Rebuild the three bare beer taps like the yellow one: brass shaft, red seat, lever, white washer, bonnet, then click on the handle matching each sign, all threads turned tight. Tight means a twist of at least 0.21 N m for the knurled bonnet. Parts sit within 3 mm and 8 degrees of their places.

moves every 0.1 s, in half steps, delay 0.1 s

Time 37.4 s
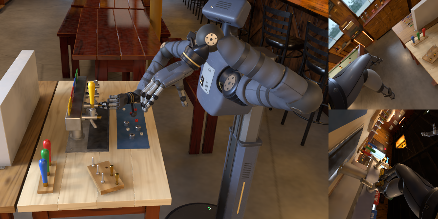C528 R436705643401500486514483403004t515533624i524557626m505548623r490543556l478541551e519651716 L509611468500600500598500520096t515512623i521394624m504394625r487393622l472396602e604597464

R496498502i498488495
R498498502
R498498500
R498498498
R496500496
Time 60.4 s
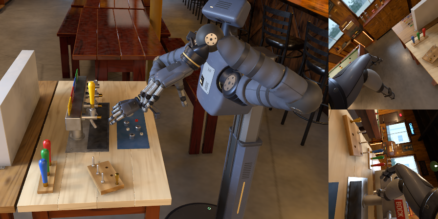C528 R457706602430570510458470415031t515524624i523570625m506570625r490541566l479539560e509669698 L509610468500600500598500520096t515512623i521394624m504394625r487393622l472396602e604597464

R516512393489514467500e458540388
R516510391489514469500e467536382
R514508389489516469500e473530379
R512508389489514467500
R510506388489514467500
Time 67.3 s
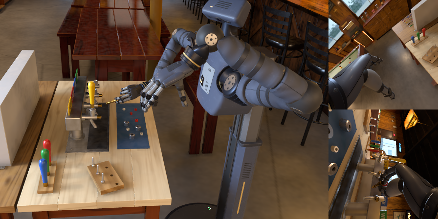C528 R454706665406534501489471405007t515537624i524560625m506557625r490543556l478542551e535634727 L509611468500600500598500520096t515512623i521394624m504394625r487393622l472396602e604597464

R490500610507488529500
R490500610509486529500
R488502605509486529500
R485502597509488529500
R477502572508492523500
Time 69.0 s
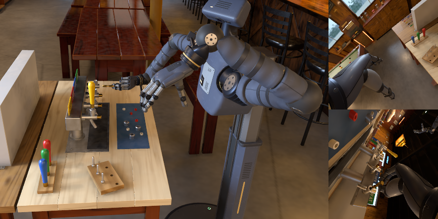C528 R445705704401500487513483402007t515537624i524559625m506557625r490543556l478542551e531641724 L509611468500600500598500520096t515512623i521394624m504394625r487393622l472396602e604597464

R476502502499496506500
R474502502
R480500500
R484500499
R486498497e484502495
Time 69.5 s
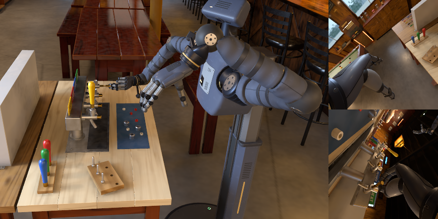C528 R440705704401497485516483403007t515537624i524559625m506557625r490543556l478542551e528644722 L509611468500600500598500520096t515512623i521394624m504394625r487393622l472396602e604597464

R482498498
R480498496
R486500497
hold
hold
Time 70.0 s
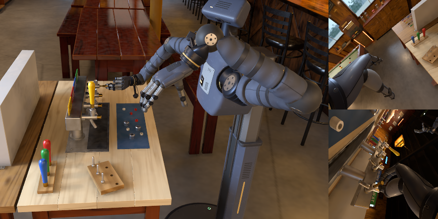C528 R436705704401498485515483403007t515537624i524559625m506557625r490543556l478542551e525645721 L509611468500600500598500520096t515512623i521394624m504394625r487393622l472396602e604597464

hold
hold
R490500499
R480500498
R474500496
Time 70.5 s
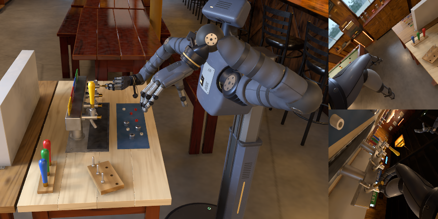C528 R435705704401497485515483403007t515537624i524559625m506557625r490543556l478542551e524646721 L509611468500600500598500520096t515512623i521394624m504394625r487393622l472396602e604597464

R476498496
R484498499
R492498501
R492496499
R492496497
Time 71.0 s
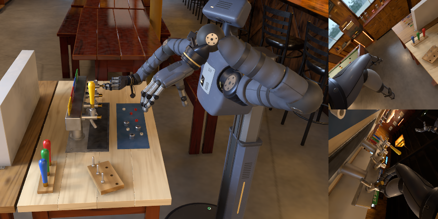C528 R432705704401498485516484403006t515537624i524559625m506557625r490543556l478542551e522648719 L510610468500600500598500520096t515512623i521394624m504394625r487393622l472396602e604597464

R492498495
R491500493t502511497
R490502495
R488502497
R488502499
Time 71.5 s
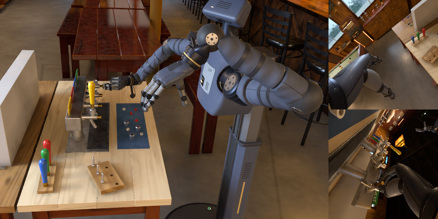C528 R431705703401497485515484403006t515536624i524559625m506556624r490543556l478542551e522648719 L510610468500600500598500520096t515512623i521394624m504394625r487393622l472396602e604597464

R488500501
R488498501t502513496m500497499
R490496499
R492498497
R490498495
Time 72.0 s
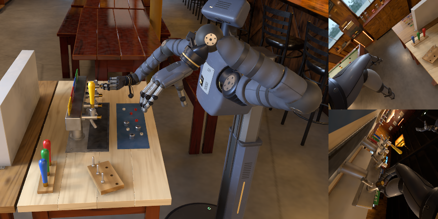C528 R429705703401498485516483403006t516536624i524559625m506556624r490543556l478542551e521648718 L509611468500600500598500520096t515512623i521394624m504394625r487393622l472396602e604597464

R488498495
R488498497
R490498497
hold
hold
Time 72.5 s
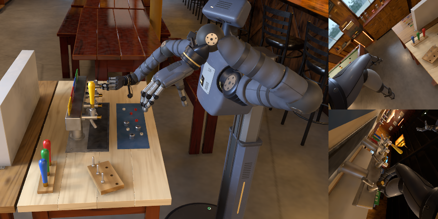C528 R428705703401498485516484403006t516536624i524559625m506556624r490543556l478542551e520649717 L509610468500600500598500520096t515512623i521394624m504394625r487393622l472396602e604597464

R496498498
R498498500
hold
R496498502
R496496500
R494496497
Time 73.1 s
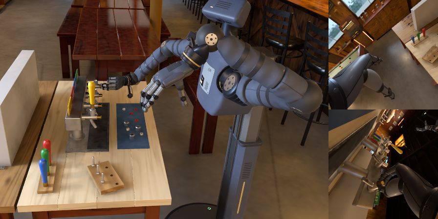C528 R428705703401497485516484403006t516536624i524559625m507556624r490543556l478542551e520649717 L509610468500600500598500520096t515512623i521394624m504394625r487393622l472396602e604597464

R494496495m500498500
R494498495
R492500495
R492502497
R492500499
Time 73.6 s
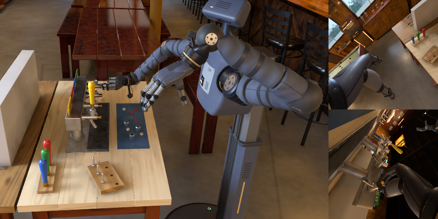C528 R428705703401497485515484403006t516536624i524559625m507556625r490543556l478542551e520649717 L509610468500600500598500520096t515512623i521394624m504394625r487393622l472396602e604597464

hold
R490498499
R490496499
Ri497491497
R490498497
hold
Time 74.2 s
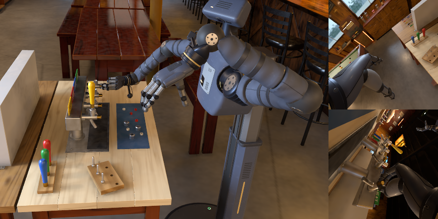C528 R427705703401498484516483403006t516536624i524559625m507556625r490543556l478542551e520649717 L509610468500600500598500520096t515512623i521394624m504394625r487393622l472396602e604597464

hold
R498500500500500500500
hold
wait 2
R500500500
hold
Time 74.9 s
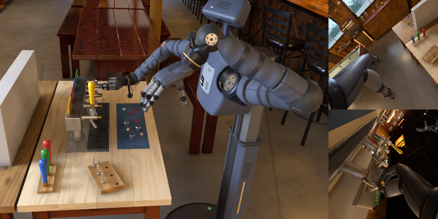C528 R428705703401498484516484403007t516536624i523560625m506556625r490543556l478542551e520649717 L509610468500600500598500520096t515512623i521394624m504394625r487393622l472396602e604597464

hold
hold
hold
hold
hold
hold
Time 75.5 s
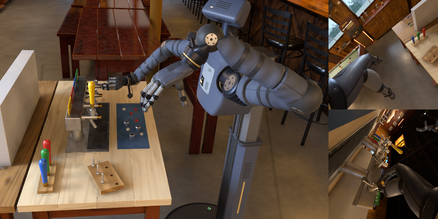C528 R428705703401498484516484403007t516536624i523560625m506556625r490543556l478542551e520649717 L509611468500600500598500520096t515512623i521394624m504394625r487393622l472396602e604597464

Rt500510497i499492497
Rt500504499i500497499m500499500
Rt500499500i500501500m500501500
Rt500498500i499502500m500502500
Rt500497500i499503500m500504500
Rt500496500i499504500m500505500
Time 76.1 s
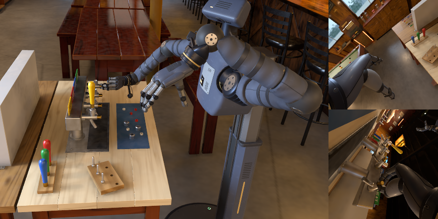C528 R428705703401498485516484403011t515534625i523562626m506557625r490543556l478542551e520649717 L509611468500600500598500520096t515512623i521394624m504394625r487393622l472396602e604597464

Rt500490500i500510500m500512500r500499502l500499501
Ri501507500r500498506l501498505
Ri501504500r500499504l500498504
Rr500499507l501498506
R502500500
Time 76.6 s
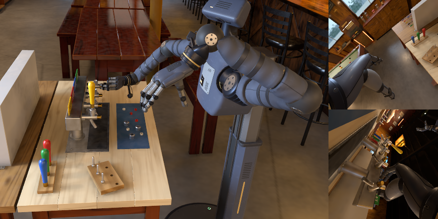C528 R428705703401498485516484403031t515524624i524570626m507570625r490541560l478540555e520649717 L509611468500600500598500520096t515512623i521394624m504394625r487393622l472396602e604597464

R516498501r500499505l501499504
R530498503498500502500r500500502
R540498504
R542498506
R530500505
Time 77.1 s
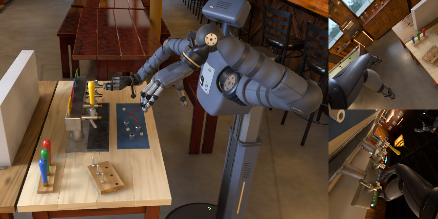C528 R434705704401497485516483403031t515523624i524570626m507570625r490540566l479539559e523647719 L509611468500600500598500520096t515512623i521394624m504394625r487393622l472396602e604597464

hold
hold
hold
hold
hold
Rt500497501i500504501m500497498
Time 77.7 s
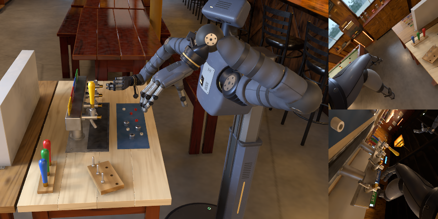C528 R436705704401497485516483403031t515523624i524570626m507570625r490540566l479539559e525646721 L509611468500600500598500520096t515512623i521394624m504394625r487393622l472396602e604597464

Rt500487502i498516502m499484488
Rt500475501i496527501m499476471
Rt500470498i495529497m499477461
Rt500476497i494520496m501491465
Rt500487497i495509497m501498482
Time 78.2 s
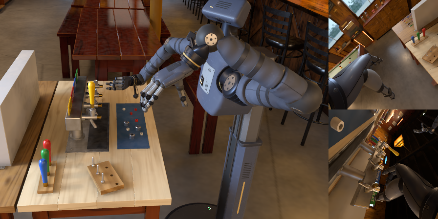C528 R436705704401497485516483403055t515501626i520597627m505546597r490540566l479539559e525646721 L509611468500600500598500520096t515512623i521394624m504394625r487393622l472396602e604597464

Rm501499492
Rm500499495
R500500498500502498500t500508501i499497501m500500496
R509504495493508489500t500512502i500489502
R517510494486516481500t500514501i500489502
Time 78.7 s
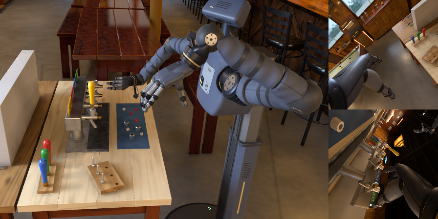C528 R436705704401497485515483403070t515489623i515605624m506543575r490540566l479539559e525646721 L509611468500600500598500520096t515512623i521394624m504394625r487393622l472396602e604597464

R523514492482520474500t500511497i500488499
R523516490482522472500t500510492i500490493
R521516490482522472500t501512484i500490488
R519516490480522472500t501510485i501489484
R519514490480522474500t501511489i501490488
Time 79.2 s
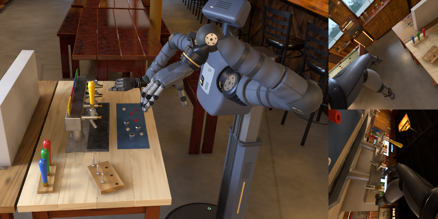C528 R442709702402518502492467406039t516510617i515585619m506544574r490540566l479539559e531640725 L509611468500600500598500520096t515512623i521394624m504394625r487393622l472396602e604597464

R521514490482522474500t500510496i501490494
R521514490482522474500t500507498i501490498
R519514492480522472500t500503500i500495500
R519514492480522472500i500496500
R517514492482522474500i500498500
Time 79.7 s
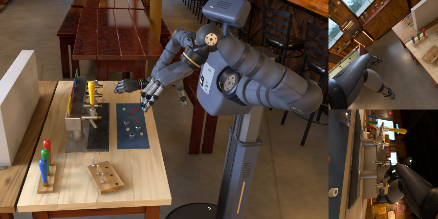C528 R447714700411543516464457417018t516523606i517569608m506544574r490540566l479539559e536634727 L509611468500600500598500520096t515512623i521394624m504394625r487393622l472396602e604597464

R517514492482520474500t500502500
R517514494480520472500t500500499i500498499
R517512494480522472500t500501499i500498499m500500498r500500498l500501499
R515512493482522474500i500499500m500500499r500500501l500501500
R513512493482522474500t500502500i500499500m500500499r500500499l500501499
